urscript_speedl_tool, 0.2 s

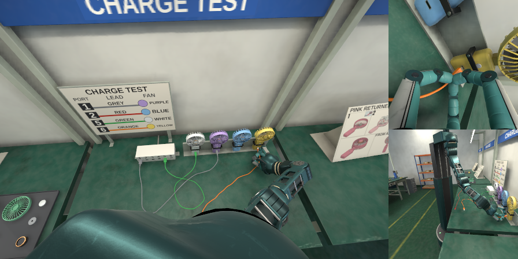R 352 737 423, -5 53 85, 82 -46 33, 0, tips 0 -9 138, 5 3 136, -9 5 138. Base. Head 34 52. Camera 764, 0 78 62, 100 0 0

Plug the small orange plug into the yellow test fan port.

speedl(in_tool([0.012, 0.011, -0.008, 0.00, 0.00, 0.00]), a=5)
rq_move(255)
set_thumb([0.000, 0.000, 0.000])
set_index([0.000, 0.000, 0.000])
set_middle([0.000, 0.000, 0.000])
set_base([0.000, 0.000, 0.00])
set_head([0.00, 0.00])
